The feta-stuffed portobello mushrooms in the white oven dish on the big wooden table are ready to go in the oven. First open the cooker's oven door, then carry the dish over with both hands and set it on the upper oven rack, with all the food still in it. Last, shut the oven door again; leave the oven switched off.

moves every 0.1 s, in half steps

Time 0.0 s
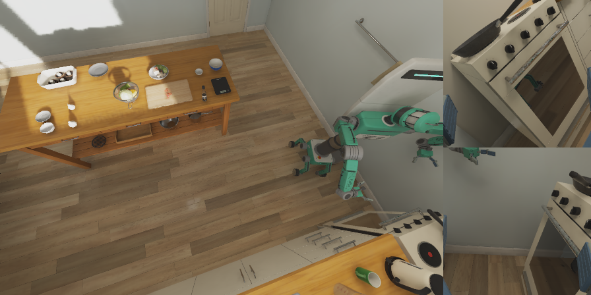C568 R802789279599507509509498400116e738729338 L961795335463507407413534537116e977707370

R498498502 L498496502
B501498500
B502491501
B504482502
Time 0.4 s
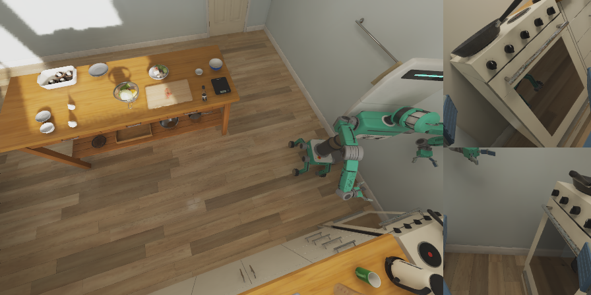C568 R802788279599507509509499400116e736729338 L960795335463507407413533537116e976707370

B507472503
R487498503 B510464503
B511456504
B513450505
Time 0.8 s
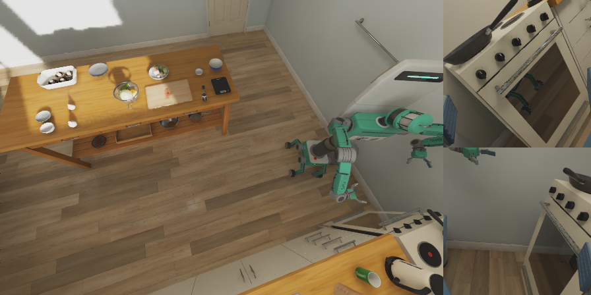C568 R786789275599507510510499401116e722729334 L943795332464507407413534536116e961707368

B515444506
B516439506
B517435506
B518433507
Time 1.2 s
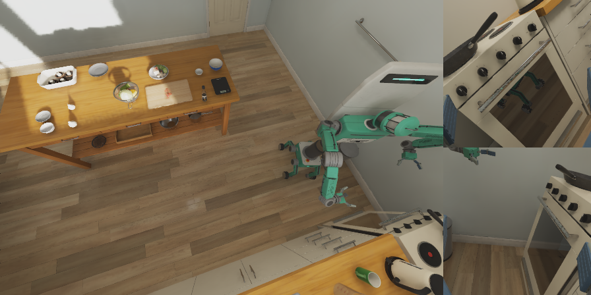C568 R761788268599507512512498401116e698729326 L918794328466507406412534535116e936707364

B518432507
B518431507
B517432506
B517434506
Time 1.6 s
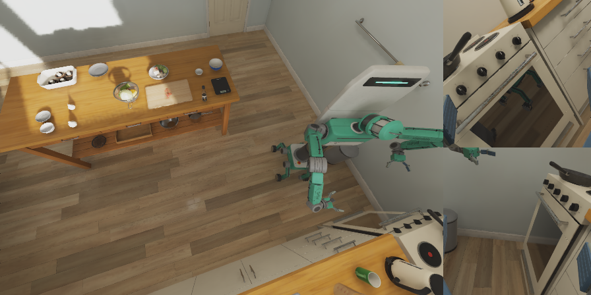C568 R735789260599507514514499401116e671729317 L891794323468507406412534533116e909707360

B516437506
L502498502 B515442506
B514448505
B512454504
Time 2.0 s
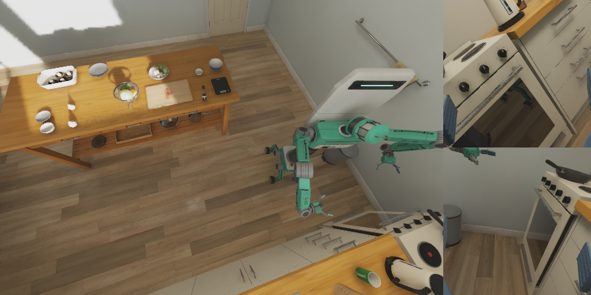C568 R713789253599507516516498401116e648729308 L868794319469507405411534531116e885708355

B510462504
B508470503
B506479502
R508496502 B503487501
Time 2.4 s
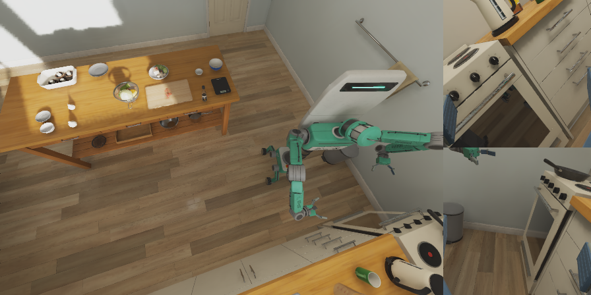C568 R702789249598507516517499401116e635729303 L857794316470507405411534531116e872708353

hold
hold
hold
hold
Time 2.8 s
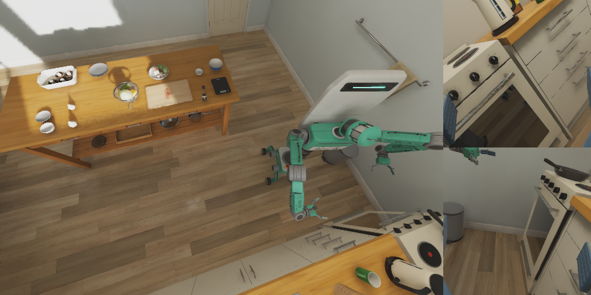C568 R703788249598507517517498401116e634729303 L857795316470507405411533531116e871708352

hold
hold
hold
hold
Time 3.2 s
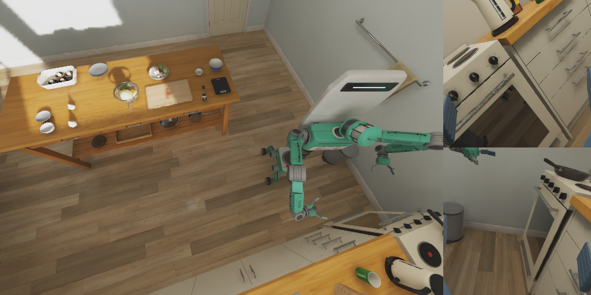C568 R703789249598507516517499401116e634729303 L857795316470507405411534531116e870707352

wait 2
R498498502 L498498502
R498506502e503512496 L498504502e500508498
R498516502e502524498 L498514502e498518498
R500526502e502534498 L500526502e498530500
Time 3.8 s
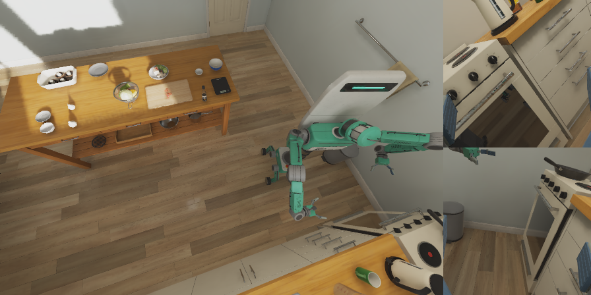C568 R703791249598507516517499401116e634731303 L857796316470507405411534531116e871709352

R500536502e502542498 L500536502e500540500
R499544504e503550496 L497544504e504548499
R497550504e503554495 L497550504e507554497
R498548502e503552496 L498548502e504550499
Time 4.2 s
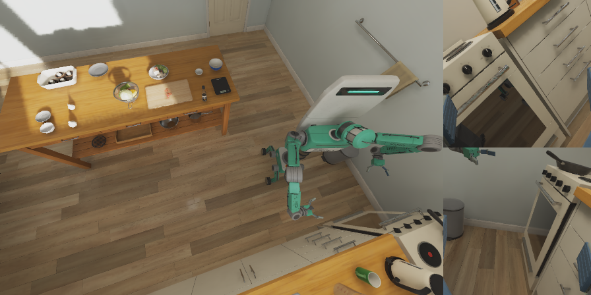C568 R703800249598507517517499401116e634740302 L857806316470507405411534531116e872719352

R498542502e503550496 L498542502e500544500
R498538502e502548498 L498538502e498542500
R498538502e502546498 L498538502e498542498
R498542502e503548496 L500540502e500544498
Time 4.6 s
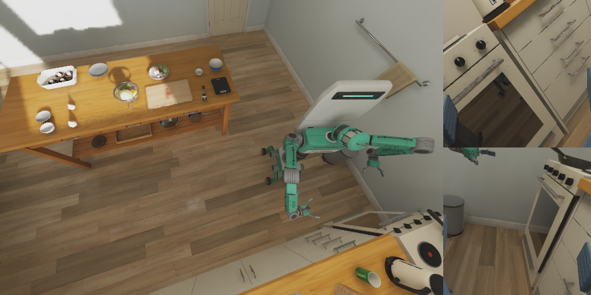C568 R703810249598507517517499401116e634750302 L857816316470507405411534531116e872729352

R500538502e502546498 L500536502e498540498
R500538502e502546498 L498538502e498542498
R497540504e502546498 L498540502e500544500
R497542504e502548498 L498540502e500544500
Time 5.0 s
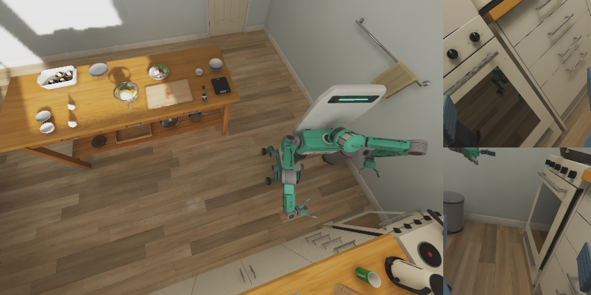C568 R703819249598507516517499401116e634759302 L857825316470507405411534531116e872738352

R498540502e502548498 L498538502e498542500
R498538502e502548498 L498538502e498542498
R498540502e503548496 L500540502e500544498
R500538502e502546498 L500538502e498542498
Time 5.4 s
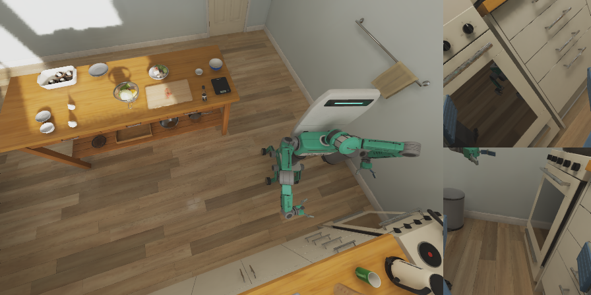C568 R703828249598507517517499401116e634768302 L857834316470507405411534531116e872747352

R500540502e502546498 L498538502e498542500
R498540502e502546498 L498538502e498542500
R498538502e502546498 L498538502e498542498
R500532502e502542500 L500532502e494536499
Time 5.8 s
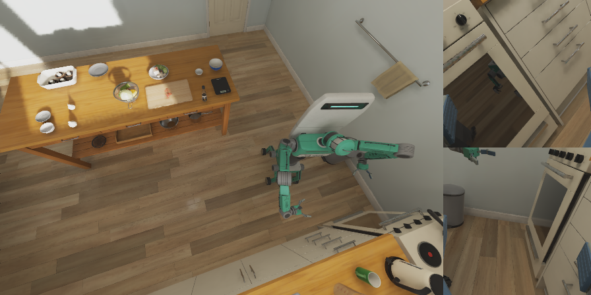C568 R703837249598507516517499401116e634777302 L857843316470507405411534531116e872756352

R500522502e502534500 L500522502e490526498
R498512502 L497510504e492514498
hold
hold
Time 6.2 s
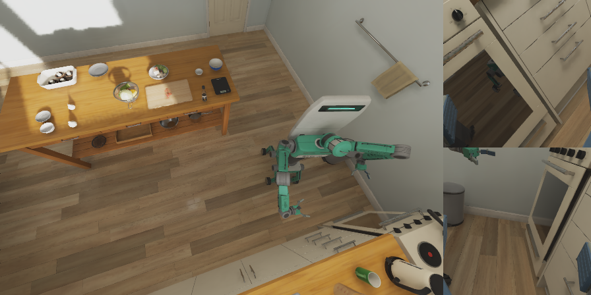C568 R703841249598507516517498401116e634781303 L857846316470507405411534531116e870759352

hold
hold
hold
L500498500
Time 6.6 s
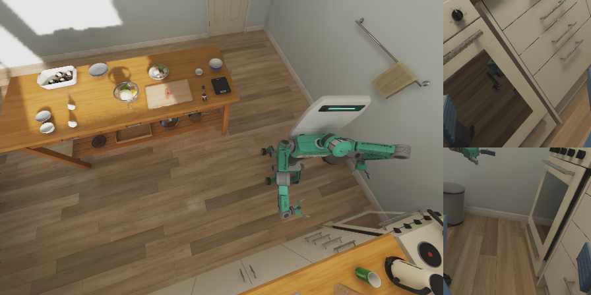C568 R703841249598507516517498401116e634781303 L857847316470507405411534531116e870760352

L500498500499500496500
L502500498500500492500
L505500497499500485500
L508502491497502477500
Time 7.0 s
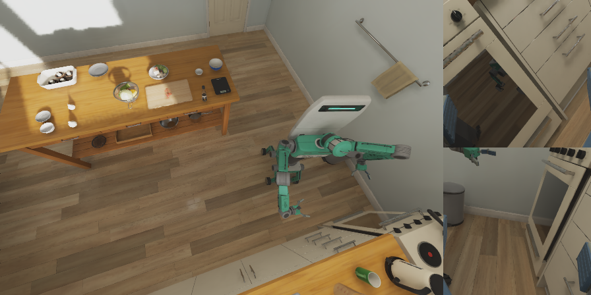C568 R703841249598507516517499401116e634781303 L858847315470509405414541531116e870759352

L510504490496502469500e496496497
L513506486498502463500e493494496
L515506485496504458500e491494494
L516508481496506452500e489496492
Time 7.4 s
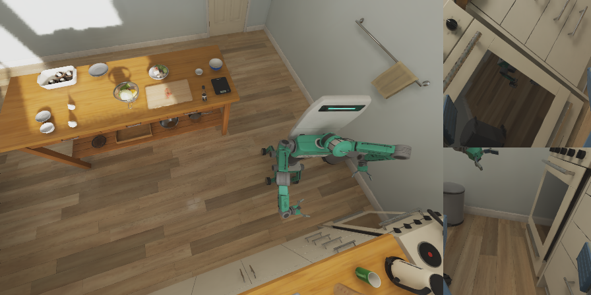C568 R703841249598507516517499401116e634781303 L861849312471514405430564531116e868758351

L521508478493506445500e489494492
L524508474492506439500e488494489
L526506473493506435500e484492488
L529504469494508431500e482490488
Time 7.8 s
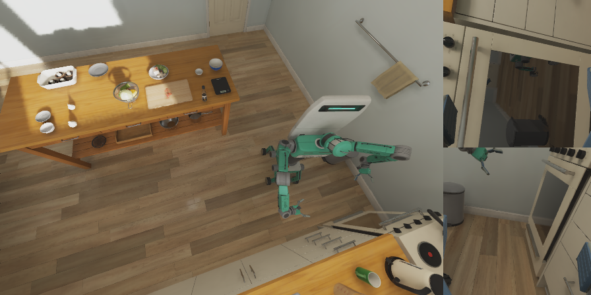C568 R703841249598507516517499401116e634781303 L866852306474522406467590530116e866757349

L533504468495510427500e482490488
L534502464494512423500e482490486
L534500462494514419500e481490486
L537496461495514417500e479490485
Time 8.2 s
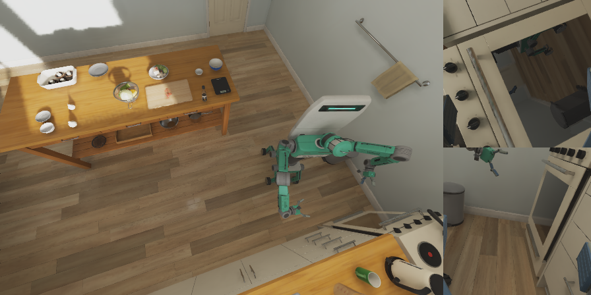C568 R703841249598507516517499401116e634781303 L874853298480531407524594526116e862755347

L537494459495516415500e479492485
L538492457496518413500e477492485
L538488455496518413500e477492485
L537484452498518414500e477492485
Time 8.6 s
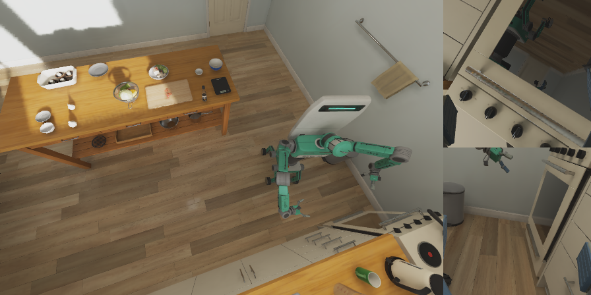C568 R703841249598507516517499401116e634781303 L882851288490537408577562516116e858753344

L537480452500520414500e477490485
L535478452502520415500e477492485
L532476454501520416500e477494485
L528474453503520419500e474494486
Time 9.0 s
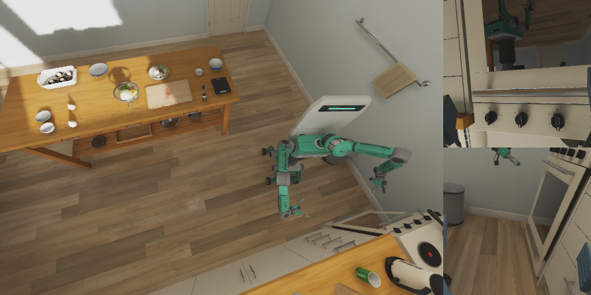C568 R703841249598507516517499401116e634781303 L890848278500541409600505502116e853750341

L526472452504520421500e476494487
L524468454506520424500e476494487
L522468455507518426500e477494485
L517468457507518430500e477496485
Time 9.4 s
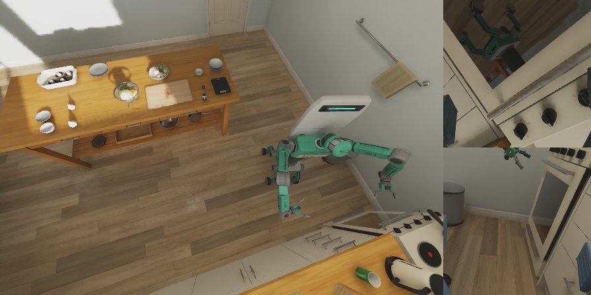C568 R703841249598507516517499401116e634781303 L895842267510542410587452487116e848749339

L513468460508518434500e478496487
L512468462509516438500e480498490
L510468463508514442500e482498490
L507470467509514447500e482498488
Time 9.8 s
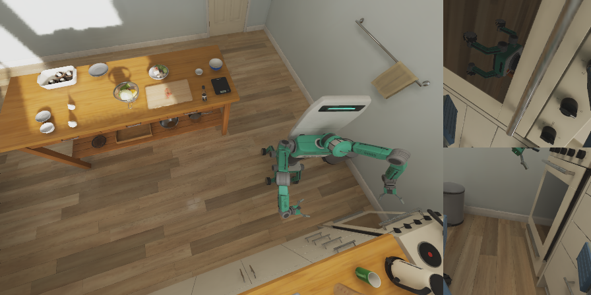C568 R703841249598507516517499401116e634781303 L898836259518542411556421474116e844748338

L504472470508514453500e484498488
L503474474509512457500e486500489
L503476478508510463500e486500491
L500478480507508467500e488500491
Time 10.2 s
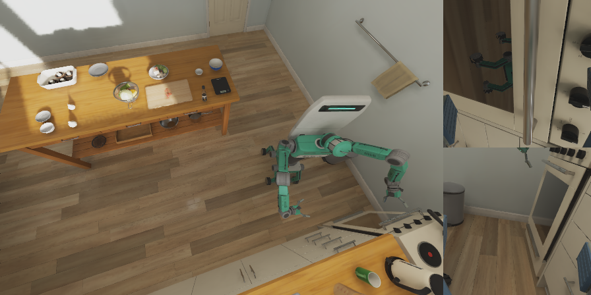C568 R703841249598507516517499401116e634781303 L899832253523541412528411465116e840747336

L499482484506506473500e491502492
L499484487505506478500e493502492
L500488492503504484500e493504492
L499490496502502490500e495504495
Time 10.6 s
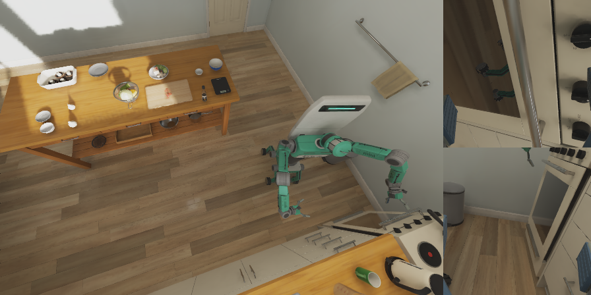C568 R703841249598507516517498401116e634781303 L899830250526541412513409461116e839747335

L498492498501502494500e499504496
hold
hold
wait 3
L497494504
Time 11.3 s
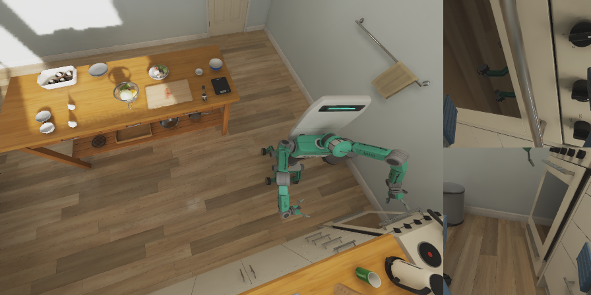C568 R703841249598507516517499401116e634781303 L899829250525541412511409461116e838747335

L495492503
hold
hold
hold
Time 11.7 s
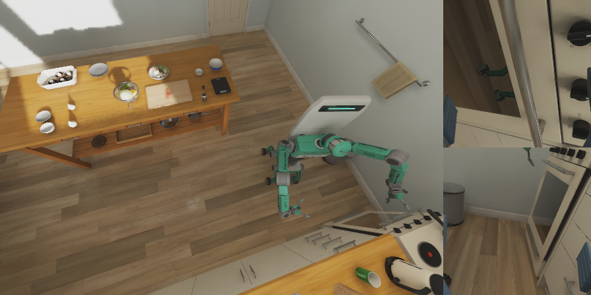C568 R703841249598507516517499401116e634781303 L899829250525541412511409461116e838746336

L502500490500500500460
L507506477500500500460
L509512465500500500460
L510514461500500500460
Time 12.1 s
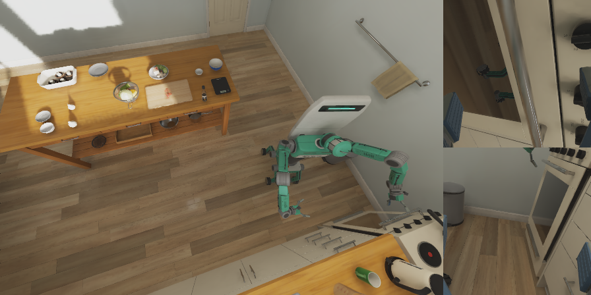C568 R703841249598507516517499401116e634781303 L900831245525541412512409461097e839749333

L510512461500500500460
L510514461500500500474
L511516459
L511516457
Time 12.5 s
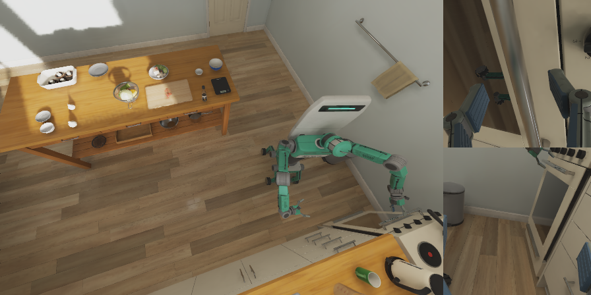C568 R703841249598507516517499401116e634781303 L903835237525541412512409460051e842756328

L511514459
L510512461
L509510469
L505508477
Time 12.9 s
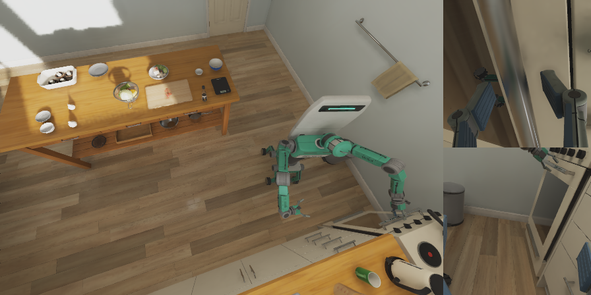C568 R703841249598507516517499401116e634781303 L905839228525541412512409460050e845763323

L502502488
hold
hold
L497494504498500500460
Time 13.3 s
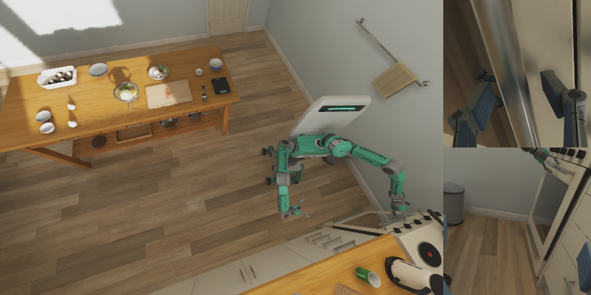C568 R703841249598507516517498401116e634781303 L906839226525541412512409461050e845764322

L498494502498500500460
L498496502500500498460
L498496502500500498460
L500496502500500500475
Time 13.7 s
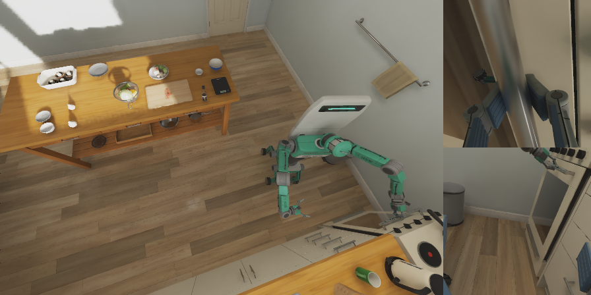C568 R703841249598507516517499401116e634781303 L906839226526541412511409461010e844764322

hold
hold
hold
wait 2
R499502512488494499489 L492500529
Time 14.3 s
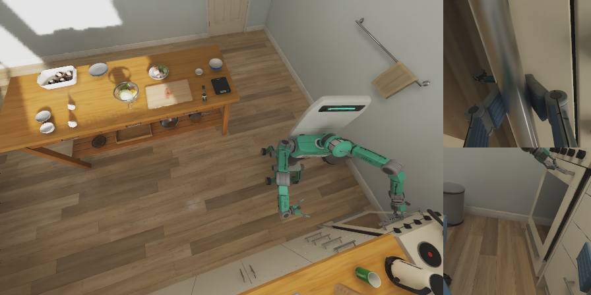C568 R703841249598507516517499401116e634781303 L906839226525541412511409461010e845764322

R499508522475488501477 L482504556502500500500
R497510532469484502500 L473512590
R497510534465484501464 L466518613508500502500
R497512534465484501500 L461528627e490460529
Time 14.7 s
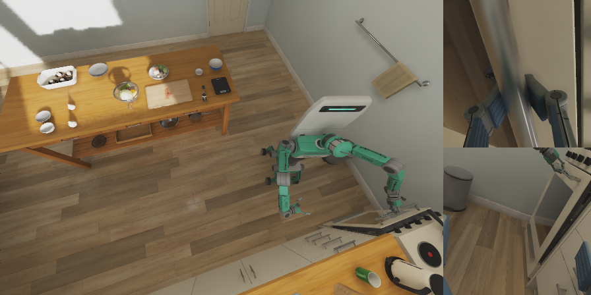C568 R703844254596512524526479406106e634781303 L902841239525540412511408462010e841758325

R497514532465484503462 L462532621510500502500e495470525
R497514532465482503500 L466534613
R498516530465482501487 L467536608506500501500
R498514530465482501500 L467540608506500501500
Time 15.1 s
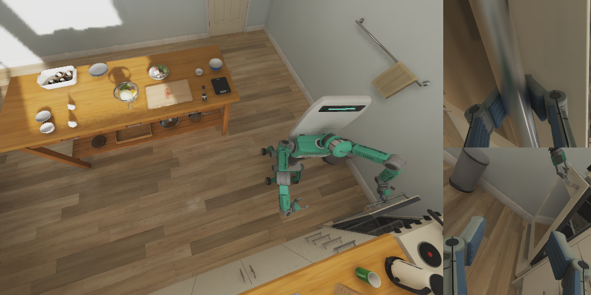C568 R703848260593520532538456418055e633779304 L895849262525543413512410459008e840753329

R497514532465484503491 L468546606507500504500
R497516532467482503500 L469548602
R496518530467482501500 L469552600506500501500
R496518530467480501500 L470556596506500501500e538530494
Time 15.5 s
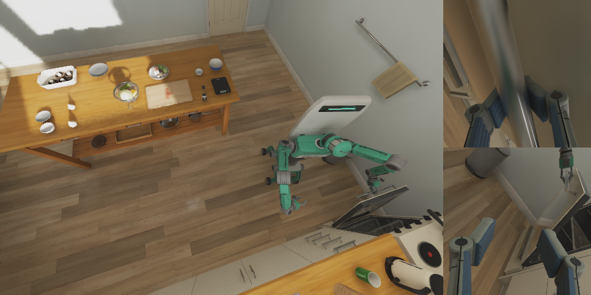C568 R703852266588530537548439437046e633777305 L889860283525546415513411456007e844756329

R495520532467480503500 L470560594506500501500e546540493
R495522532467478503500 L471564592506500501500
R493522531469478504500 L471568590508500502500
R492522529469478504500 L472568586
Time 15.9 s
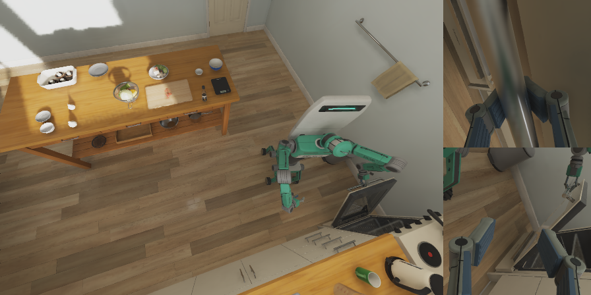C568 R702857272581542542557427462046e633775306 L884874301524548416513412454006e855767327

R492522529469478504500e514486503 L473572582502500500500
R488524526468478506500 L473576580498500500500
R488524526468478506500 L474578576492500498500e583620523
R487524524470478506500 L475580572490500498500e582626538
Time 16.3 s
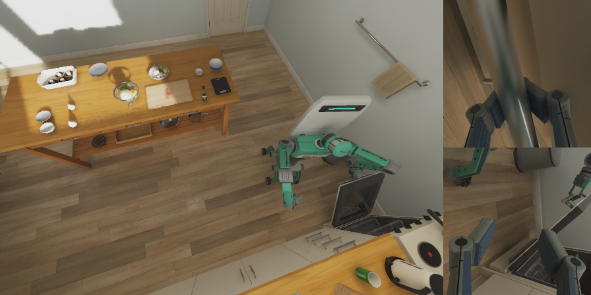C568 R701862278572554543564424489046e635771307 L880891316525546415513411456005e871789329

R485524521470478506500 L475582568490500498500
R484524519470476506500 L476586565492500498500
R482522517470476506500 L477588563492500498500e552622572
R483520515472478506500 L478582555494500499500e551602597
